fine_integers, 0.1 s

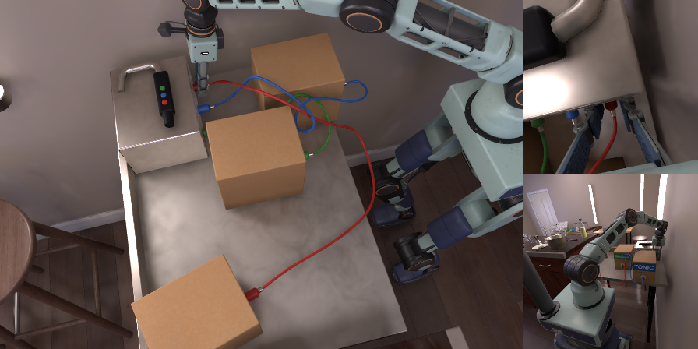R 654 -327 922, 17 5 -98, -1 -100 -5, 29. Base. Camera 638 401 1853, -7 -42 -90, -97 25 -4
65359,-32742,92187,-30794,289,-2691,2915,0,0,0

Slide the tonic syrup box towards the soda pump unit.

65318,-32677,92372,-30800,320,-2718,3438,18,-5,3
